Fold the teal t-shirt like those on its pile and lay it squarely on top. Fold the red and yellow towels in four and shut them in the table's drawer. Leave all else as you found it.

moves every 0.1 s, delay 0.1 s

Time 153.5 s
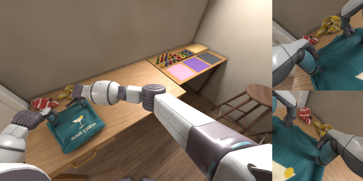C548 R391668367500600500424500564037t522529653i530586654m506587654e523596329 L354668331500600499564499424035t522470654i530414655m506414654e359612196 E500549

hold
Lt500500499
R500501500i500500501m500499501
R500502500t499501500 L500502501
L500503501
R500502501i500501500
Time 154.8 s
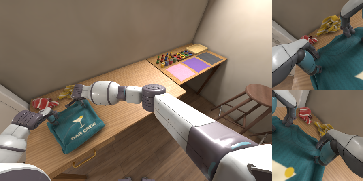C548 R391668366500600500424500564036t521530653i530586655m506586654e523596328 L354669331500600499564499424036t521471654i530414655m506414655e359612195 E500549

Lm499500500
R500502501
Rm499500500
Rt500500501
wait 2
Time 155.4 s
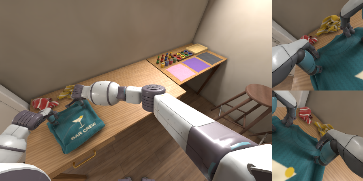C548 R391669366500600500424500564036t521530654i530586655m505586654e522596328 L354669331500600499564499424035t521470653i530414655m505414655e359612195 E500549

Rt500500499i500501499 L500503501m500499500
Rm501500500 Lm500499499
L500503500i500499499
Lm501499500
Ri500502500
Rt501504499i500499500m500499500
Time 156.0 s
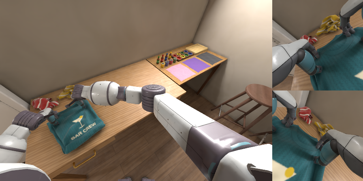C548 R391669366500600500424500564037t521530653i530587654m506586654e522596328 L354670331500600499564499424036t521470653i530414654m506413654e359612195 E500549

Rt501508499i500497500m500498500
Rt501511498i500494499m500497499
Rm500497499 Lm499500500
R500502501t500506499i500497500
R500503501t500501500i500500501m500499500
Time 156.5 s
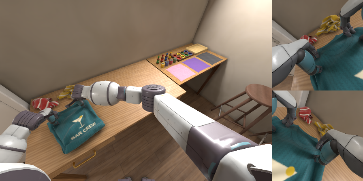C548 R391669366500600500424500564028t522536652i530584653m506584654e522596328 L354670331500600499564499424036t521470653i530414654m506413654e359612195 E500549

Rt500498501i500501501 Lm500500501
Lt500501500
Rt500498501i500501500m500499501
hold
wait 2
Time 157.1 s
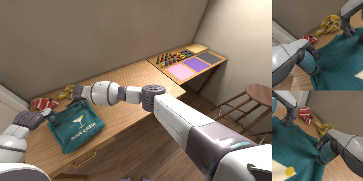C548 R391669366500600500423500564027t522536653i530583654m506583654e522596328 L354670331500600499564499424036t521471653i530414654m506414655e359612195 E500549

Rt500498501
hold
R499502501 L498502501
R498502501 L497502501t501500500
R496502502 L496502502
R495502502 L495502502
R494502502 L494502502
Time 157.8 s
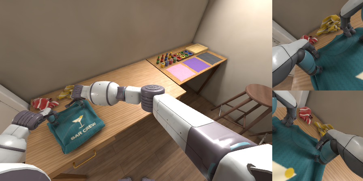C548 R390669367500600500424500564028t522535653i530583654m506582654e521596328 L353670331500600499564499424037t522471653i530414654m506414655e359612196 E500549

R494501502 L493501502t500498500
R494501502 L493501502
R494501502 L493501502t499498499
R494501502 L494501502t499498499
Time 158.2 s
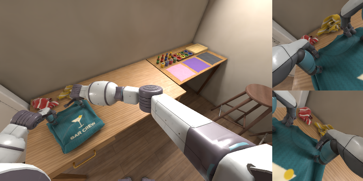C548 R388669368500600500424500564029t521533654i530583654m506582654e519596327 L351670332500600499564499424037t522471654i530414654m506414655e358612196 E500549

R495501501 L495501502m500500499
R497502501
L498501501t499497500
Lt498497500
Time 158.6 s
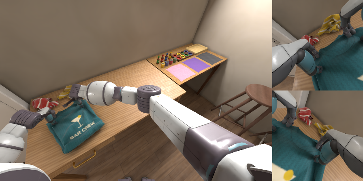C548 R386669368500600500423500564029t521533654i530583654m506582654e517596326 L350670332500600499564499424036t522471653i530414654m506414654e358611197 E500549

R499501500 Lm500500501
hold
hold
hold
hold
hold
hold
hold
hold
Lt500499500
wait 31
Lt499499499
hold
hold
hold
hold
hold
hold
hold
Lt499498501
hold
hold
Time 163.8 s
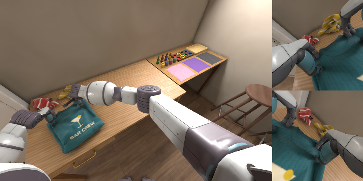C548 R386670368500600500424500564029t521533654i530583654m506582654e517596326 L349670332500600500564499424036t521471653i530414654m506414655e358612197 E500549

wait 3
Lt500498499
hold
R499501501
R497501501 L497501501
R495501502 L495501502
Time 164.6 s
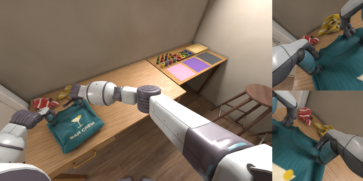C548 R386670368500600500424500564030t521533654i530583654m506582654e516596326 L349670332500600499564499424035t521470653i530414654m506414655e358612197 E500549

R494501502 L494501503t499499500
R494501502 L494501502
R495501502 L495501502
R496501501 L496501501
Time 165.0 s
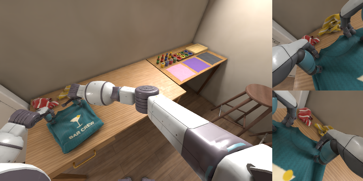C548 R384670369500600500424500564030t521533654i530584654m506582654e514595326 L347670333500600499564499424036t521471653i530414654m506414655e358611197 E500549

R498501501
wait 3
Lt500498499
hold
hold
R500498500 L500497500
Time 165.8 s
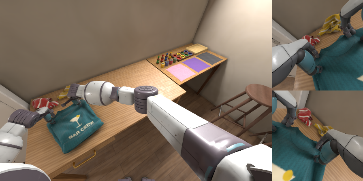C548 R383670369500600500424500564030t521533654i530584654m506582654e513595325 L347670333500600499564499424036t522470653i530414654m506414655e357611198 E500549

R500494500 L500494500t499498500
R500490501e502492504 L499490501
R500488501 L499489500
R500486501 L500486500
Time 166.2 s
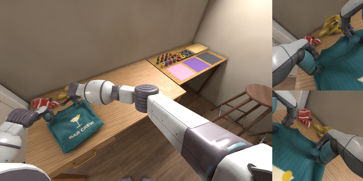C548 R384668369500600500424500564029t521533654i530584654m506582654e514594326 L347668333500600500565499424035t521470653i530414654m506414655e357610197 E500549

R501486500t500498500i500500501m500502500 L500486499t500501500e494492499
R503482501500501500500t500496500i500502501m500504500 L499482500501502501500
R505480503501502501500 L498480499501504501500
R512479507501503502500i500502500 L496481497501505501500
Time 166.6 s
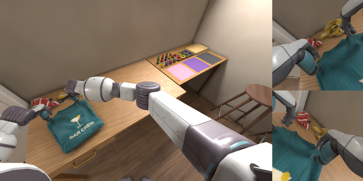C548 R384660370500600500424500565033t521531654i530585655m506585654e515591328 L346661334499600501563501422035t521469653i530414654m506414655e355607197 E500549

R520479512502503502500 L493480496502506501500
R530478518502504501500e532491514 L491479496502507501500
R536478521501504501500e536490515 L489479495502506501500
R540478525501504502500e540490514 L487480494502506501500
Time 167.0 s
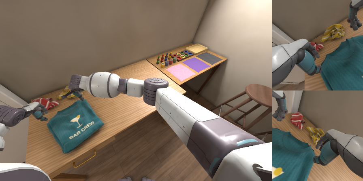C548 R393651375497600503428496569036t521530654i530586655m506586654e525589333 L343652332498600503556504417035t521470653i530414654m506414655e353603193 E500549

R542480526501503502500 L486481494502506501500
R543480526501503501500 L485481494502505501500
R541481524501503501500 L486483494502504501500
R537485522 L488486494501504501500
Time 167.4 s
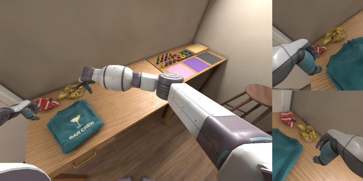C548 R411642386495600506431492572036t521530654i530586655m506586654e541585337 L338644329497600506549507413035t521470653i530414654m506414655e352598188 E500549

R531488518500502500500e528491505 L489489496501503501500
R519492512 L493494498
R507497505500501500500 L497498499
R499500500500500500500
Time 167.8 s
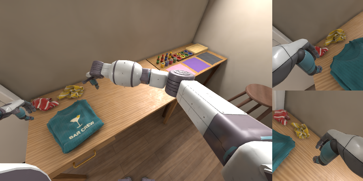C548 R421638392494600506433491574036t521530654i530586655m506586654e553582339 L334640328496600508546508412035t521470653i530414654m506414655e351595186 E500549

hold
hold
hold
R501501500 L501500500
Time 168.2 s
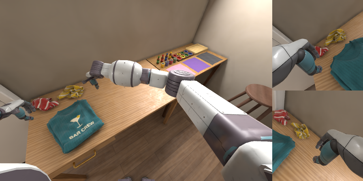C548 R421638392494600506433491574036t521530654i530586655m506586654e553582339 L334640328496600508546508412035t521470653i530414654m506414655e352595185 E500549

L501499500
hold
L500500500
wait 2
L496502506501501501500t501503501i500498501m500498500
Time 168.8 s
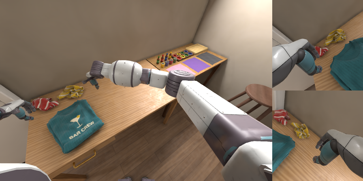C548 R421638392494600506433491574036t521530654i530586655m506586654e553583339 L334640328496600508546508412035t521470653i530414654m506414655e352595185 E500549

L492505512502502501500e495496506
L489508517503503501500t500502500i500499500
L488510519504503502500
L486514520504503502500
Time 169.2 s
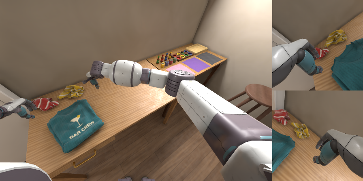C548 R421638392494600506433491574036t521530654i530586655m506586654e553582340 L332642332495599510544511411040t521472654i530412655m506412655e350595189 E500549

L486515522505503502500
L486515523505504502500
L487517523505503502500
L488519522506502503500
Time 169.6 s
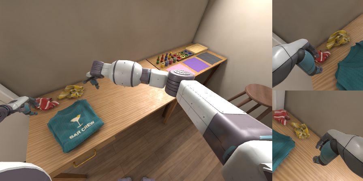C548 R421638393494600506433491574036t521530654i530586655m506586654e553582340 L326648342493598516539517410039t521472653i530412654m506412655e348596195 E500549

L489521521506501503500
L491521518506500502500
L493519516506500502500
L495517513505500502500
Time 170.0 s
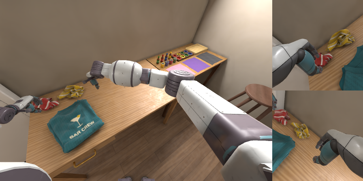C548 R421638393494600506433491574036t521530654i530586655m506586654e553582340 L321655350491597522537524410039t521472653i530412654m506412655e349601201 E500549

L496515511504500502500
L497509506
hold
L500500500
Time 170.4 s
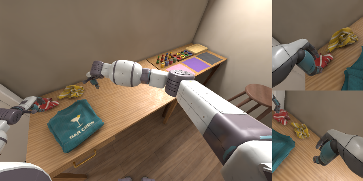C548 R421638393494600506433491574036t521530654i530586655m506586654e553582340 L319662355488595528536530412039t521472653i530412654m506412655e352606204 E500549

hold
hold
L499503501501500500500
L498506503502500501500
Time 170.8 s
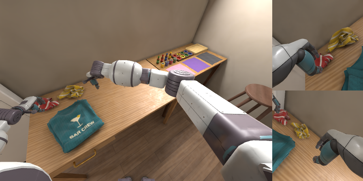C548 R421638393494600506433491574036t521530654i530586655m506586654e553582340 L319662356488595528536531412039t521472653i530412654m506412655e352606205 E500549

L497510503503500501500
L496511504504500501500
L496512504504500502500
L496514505504500502500
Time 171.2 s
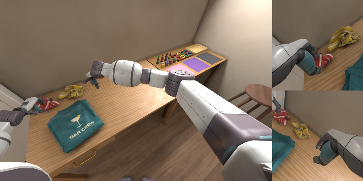C548 R421638393494600506433491574036t521530654i530586655m506586654e553582340 L318665357487594531536534413039t521472653i530412654m506412655e354610205 E500549

L497515505504500502500
L497514505504500501500
L497514504503500501500
L497512504
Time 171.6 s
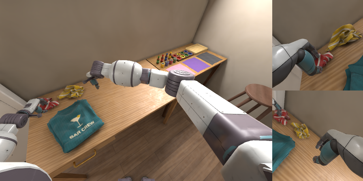C548 R421638393494600506433491574036t521530654i530586655m506586654e553582340 L316671359485592537535540415039t521472653i530412654m506412655e358615207 E500549

L498511503501500501500
L499509502
hold
L500501501
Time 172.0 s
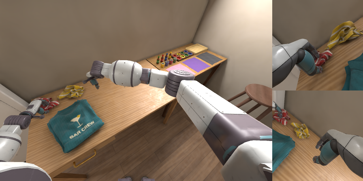C548 R421638393494600506433491574036t521530654i530586655m506586654e553582340 L315675360484591539534542416039t521472653i530412654m506412655e360617208 E500549

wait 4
L499501500t501501500
hold
hold
hold
Lt500497500i500503500m500504499
Lt500496500i500504500m500506499
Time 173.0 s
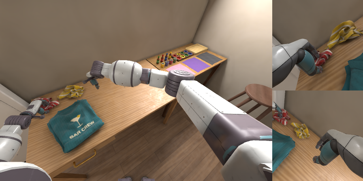C548 R421638393494600506433491574036t521530654i530586655m506586654e553582340 L315676361484591539534542416039t522472653i530412654m506412655e360618209 E500549

Li500504500m500505500
Lt499497500i500504500m500504500
Lt499497500i500504500m500504500
Lt500497500i500504500m500505500
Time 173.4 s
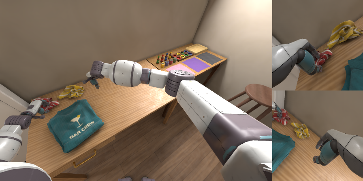C548 R421638393494600506433491574036t521530654i530586655m506586654e553582340 L315676361484591539534542416030t522468653i530417654m506418654e360618209 E500549

Lt500497500i500504500m500505500
Lt500497500i500504500m500505500
Lt500496500i500504500m500505500
Li500505500m500505500
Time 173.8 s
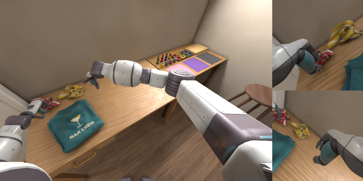C548 R421638393494600506433491574036t521530654i530586655m506586654e553582340 L315676361484591539534542416022t521465653i529421654m506424654e360618209 E500549

Lt500496500i500505500m500505500
Lt500496500i500505500m500505500
Lt500496500i500505500m500505500
Lt500496500i500505500m500505500
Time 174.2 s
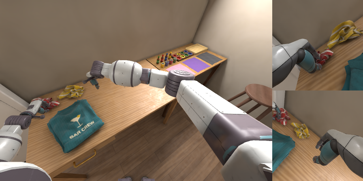C548 R421638393494600506433491574036t521530654i530586655m506586654e553582340 L315676361484591539534542416012t521460653i529427655m506429655e360618209 E500549

Lt500496500i500506500m500505500
Lt500495500i500506500m500506500
Lt500495500i500507500m500506500
Lt500494500i500507499
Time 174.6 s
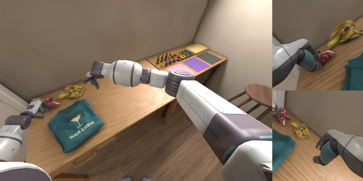C548 R421638393494600506433491574036t521530654i530586655m506586654e553582340 L315676361484591539534542416003t521457653i530432655m506435655e360618209 E500549

Lt500494500i500506499
Lt500493500
Lt501492498i500507498m500503498
Lt502480493i499514495m501507496
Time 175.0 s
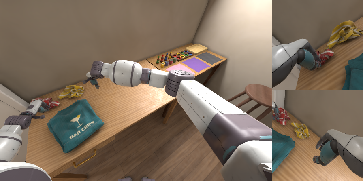C548 R421638393494600506433491574036t521530654i530586655m506586654e553582340 L315676361484591539534542416000t521455654i530436655m506438656e360618209 E500549

Lt503469487i499522491m501511494
Lt504465485i498522490m501511494
hold
hold
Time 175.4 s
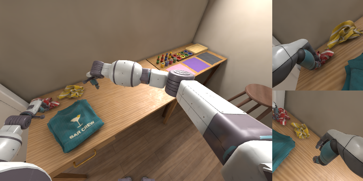C548 R421638393494600506433491574036t521530654i530586655m506586654e553582340 L315676361484591539534542416000t520454654i528438654m505440654e360618209 E500549

Lm503508495
hold
hold
Lt503467486
